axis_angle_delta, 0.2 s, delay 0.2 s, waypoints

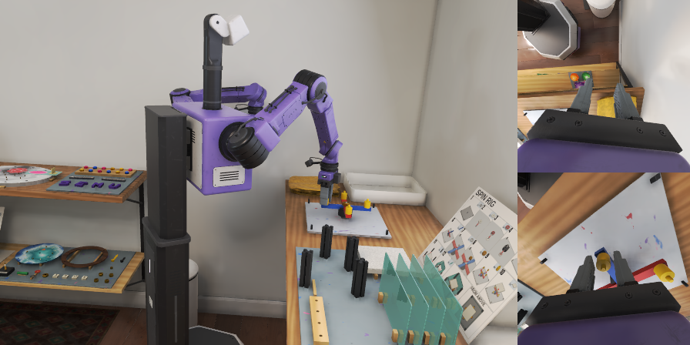R 499 -71 80, 0 0 -100, 81 58 0, 36. L 389 346 230, 0 0 -100, 71 70 0, 40. Base. Camera -494 -1383 666, 45 85 -29, 89 -45 5

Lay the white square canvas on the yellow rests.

right position: 0.0 -0.1 2.5; rotation: 0.84 0.46 -0.29 0.1
left position: 0.0 0.0 0.0; rotation: -0.52 -0.78 0.35 1.0
base: 0.0 0.0 0.0
